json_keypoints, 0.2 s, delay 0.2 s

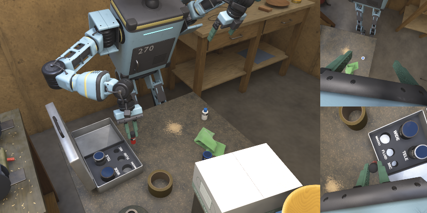R 519 -343 126, 33 -5 -94, -14 -99 0, 21. L 464 134 443, -42 -1 -91, -1 100 -1, 110. Base. Camera 1238 -627 930, -66 39 -65, 51 86 0
{"right": {"points": [479.2, -337.3, 238.8, 522.0, -322.6, 125.8, 516.4, -363.3, 125.8]}, "left": {"points": [514.4, 135.2, 552.1, 463.0, 198.8, 442.9, 464.7, 68.8, 443.7]}, "base": [0.0, 0.0, 0.000]}

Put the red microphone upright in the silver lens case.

{"right": {"points": [451.3, -396.2, 231.0, 494.6, -386.1, 117.9, 486.9, -422.8, 117.9]}, "left": {"points": [514.4, 135.1, 552.2, 463.0, 198.8, 443.0, 464.7, 68.9, 443.7]}, "base": [0.0, 0.1, 0.000]}
